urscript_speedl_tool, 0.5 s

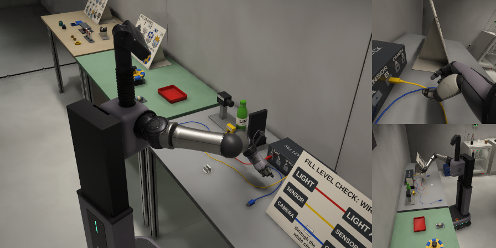R 370 1088 1318, 61 78 11, 16 1 -99, 17, tips 13 19 104, 13 60 105, 6 37 62, -9 33 55. Base. Camera 1176, 0 54 84, 100 -1 0

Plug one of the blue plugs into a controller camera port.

speedl(in_tool([-0.079, 0.005, -0.047, -0.55, -0.29, 0.89]), a=5)
rq_move(202)
set_thumb([0.000, 0.000, 0.000])
set_index([0.000, 0.000, 0.000])
set_middle([0.000, 0.000, 0.000])
set_ring([0.000, 0.000, 0.000])
set_base([0.000, 0.000, 0.000])
